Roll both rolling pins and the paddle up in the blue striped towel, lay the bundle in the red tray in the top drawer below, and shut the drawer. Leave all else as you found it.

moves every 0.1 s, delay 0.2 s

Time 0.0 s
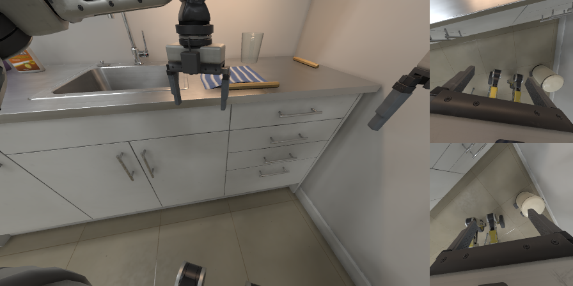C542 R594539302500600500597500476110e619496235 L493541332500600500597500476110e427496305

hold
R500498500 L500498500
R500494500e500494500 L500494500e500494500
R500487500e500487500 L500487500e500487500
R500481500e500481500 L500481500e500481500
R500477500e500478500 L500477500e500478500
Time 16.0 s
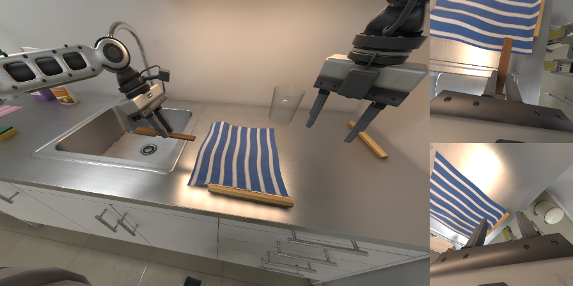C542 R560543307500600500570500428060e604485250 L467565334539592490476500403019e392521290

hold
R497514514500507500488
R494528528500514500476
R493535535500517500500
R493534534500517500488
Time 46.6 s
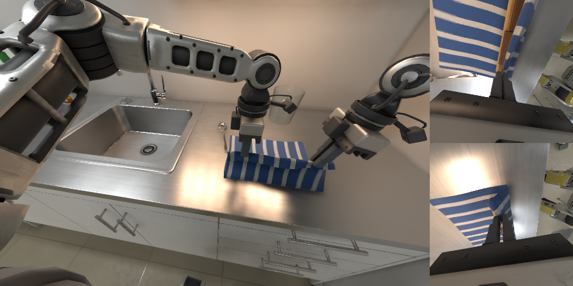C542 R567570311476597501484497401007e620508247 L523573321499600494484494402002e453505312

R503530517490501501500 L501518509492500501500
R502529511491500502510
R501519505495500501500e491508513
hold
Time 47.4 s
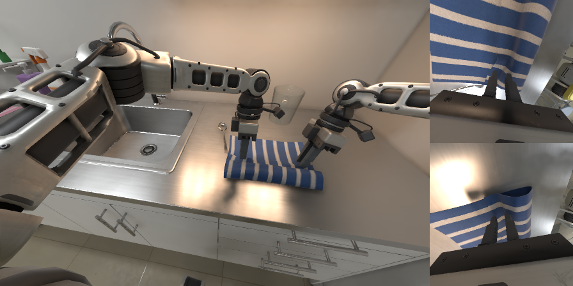C542 R569585321473595484484479404017e610516265 L524582327497598480484479404017e459516314

hold
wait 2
R501495511501500500500 L503495513
R503489524503499500508 L505491528502499500508
R505489538507499499500 L507493542506499500500e520500495
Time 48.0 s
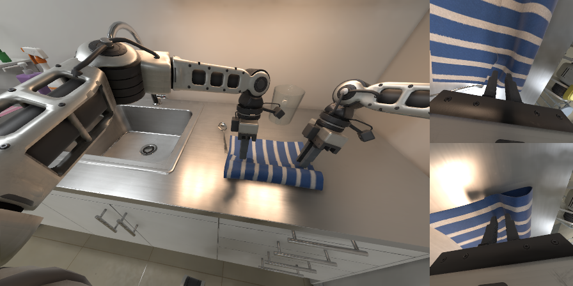C542 R569584322473595484484479404017e610516265 L524582328497598480484479404017e459516314

R507491547511500498507 L508496550511500499514e524502495
R508491551513500498500 L509496555513501498500e527507494
R508491548512500498500 L508498553513500498500e530510493
R505494531508500498500 L505499534
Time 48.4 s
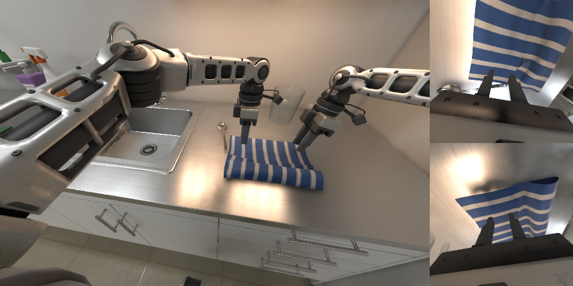C542 R572580339475597495484490402032e603516271 L528579346498599490484490402033e467517313

R502498511
hold
L500500500501500500500
hold
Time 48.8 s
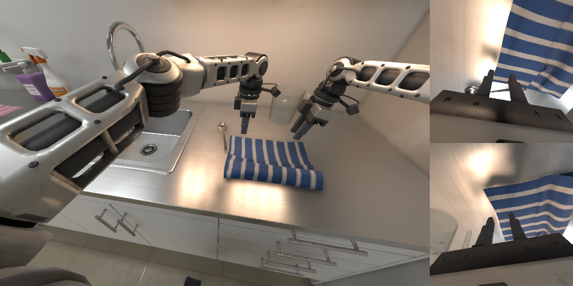C542 R573578349476597504484500401032e597518276 L529579358499600499484498401033e476520310

hold
R500517499 L500517497501500499500
R500533497500500501500 L499532494
R500533498 L499531495
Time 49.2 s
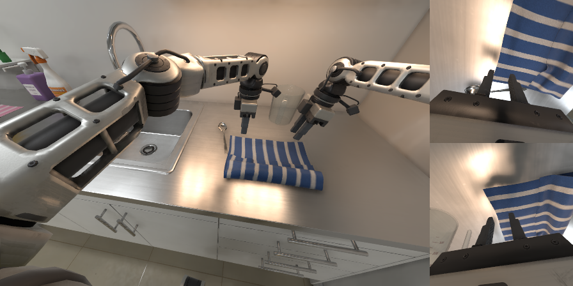C542 R573580349477597504484500401032e597519276 L529581358500600500484500401033e475521311

R500520499 L500519498
R500508499 L500508499501501500500
R500503499 L500503499
L500502500500500500500
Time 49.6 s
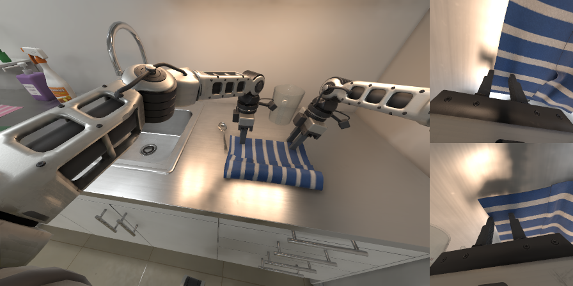C542 R573589349476597504484500401033e598523276 L529590356500600501484501401033e472525312

R500503500499500500490 L500502500499500500490
R500503500499500500490 L500502500499500500490
R500503499500500500490 L500502500500500500490
R500503499500500500490 L500502500500500500490
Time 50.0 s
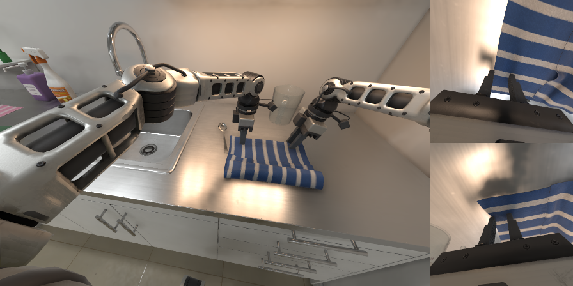C542 R573589349476597504484500401023e598523276 L529590356501600500484500401023e472525312

R500503499499500500493 L500502500500500500490
R500503500499500500494 L500502501500500501494
L500502501500500501494
R501503499499500500495
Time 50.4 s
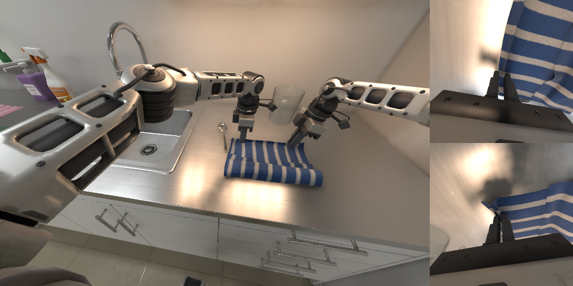C542 R573589349476597504484500401004e599523276 L529590356501600501484501401004e472525312

hold
hold
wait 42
R500492494 L498491494e493488501
R499480487500501499500 L497478487500500500500
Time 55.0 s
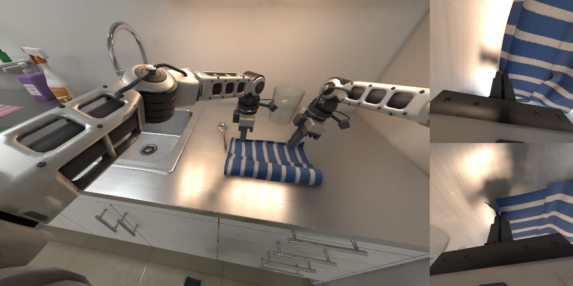C542 R573589349476597504484500401002e598523276 L529590356500600501484501401003e473525312

R497468479505501498500 L495466480504500499500
R496463473509500498500 L494461473508500498500
R495462470510500499500e528470462 L494461468511500498500e469459495
R495464468511500499500 L494463466511500499500e474460491
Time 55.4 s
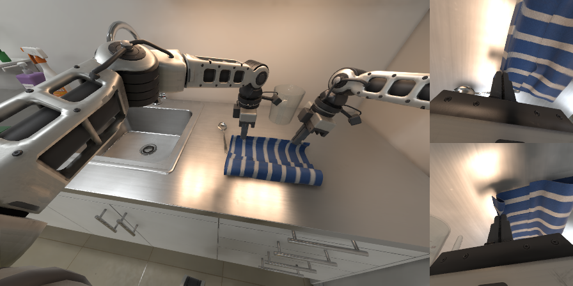C542 R572578340478597511484507402002e607514267 L528577348502600507484507402003e462513313

R495468464512500498500 L493468463512500499500e478463488
R494474460513500497500 L493474459514500498500e481465486
R494483457514500497500 L492484455515500498500e486469485
R493491456515500498500 L492493454515500498500e494472484
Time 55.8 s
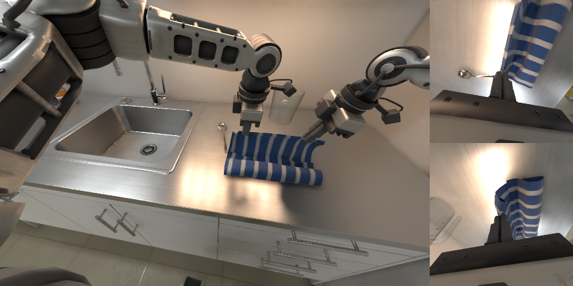C542 R570565327480595526484523404002e615506253 L525565335504597523484523404003e454500310

R493503455513500498500 L492505454512500498500e503479486
R493513456509500498500 L493516455508500499500
R494523461502500499500 L493526460505499500500
R495530466497500501500 L494532466504499500500
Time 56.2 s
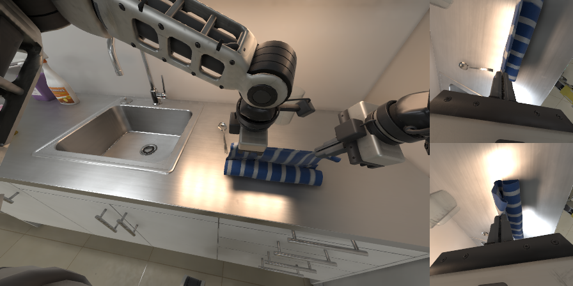C542 R566564306484587546485543411002e626508230 L522564313508590543485544412003e452487302

R497535475494500501500 L496535476505500499500
R498536484494500501500 L497535485506500499500
R499535493e502517507 L499534494507500499500e531512500
R500531499499500500517 L500530499507500499517
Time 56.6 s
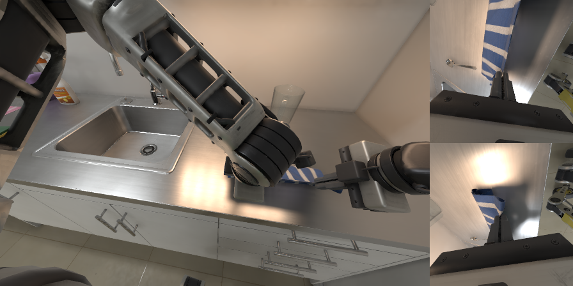C542 R564578295482590540484538409002e628515227 L520579302509586551486552415003e463490302

R501518500 L500518501
R500506500
L500501500
R500500500
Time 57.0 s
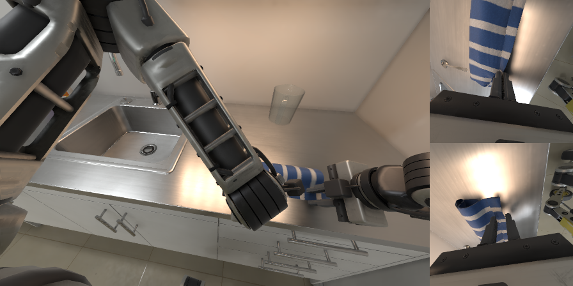C542 R564587294482590539484537408019e629519229 L520587302510582556487557419011e471493302

hold
hold
hold
R500498499 L500498499
R499489492496499501500 L499491492495499501500
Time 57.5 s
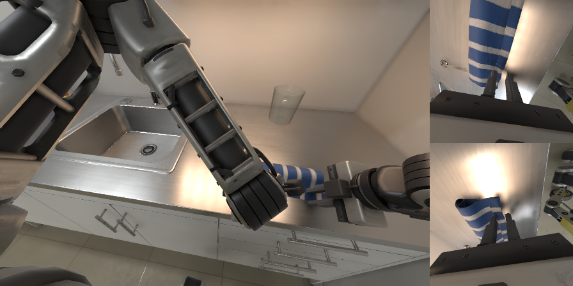C542 R564587295482590539484537408019e629519229 L520587301510582556487557419020e471494303

R497478487492499501503 L497482486489499502500
R494467496493499501500 L494472493487500502500
R490462511495500501508 L490466505487500502507
R483466525495500501500 L481469518488500502500
